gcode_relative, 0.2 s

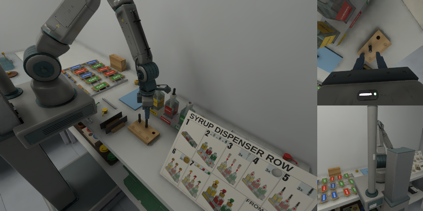R 323 -311 125, 0 0 -100, -66 -75 0, 35. Base. Camera -74 -706 648, 59 49 -64, 67 -74 6

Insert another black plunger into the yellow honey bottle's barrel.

G91 G1 X-0.7 Y0.5 Z-19.9 A-0.5 B0.2 C0.0 S34.6
